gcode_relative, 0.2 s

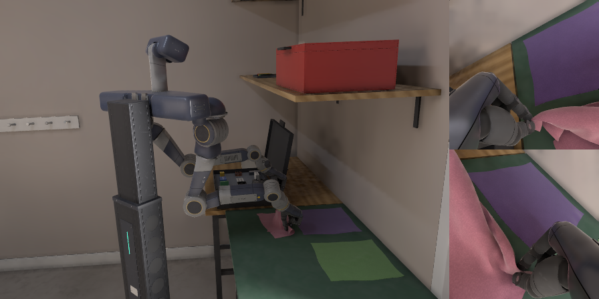R 371 -364 26, 6 14 -99, 92 -40 0, 0, tips 15 36 125, 17 50 125, 6 44 68, -10 42 60, -21 40 54. L 522 -221 95, -7 -9 -99, -83 56 1, 0, tips 15 -39 125, 17 -52 126, 6 -45 63, -10 -43 56, -22 -42 51. Base. Camera -807 -1072 721, 72 65 -25, 66 -75 -4

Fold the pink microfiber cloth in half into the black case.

T2 G91 G1 X3.5 Y-3.0 Z0.3
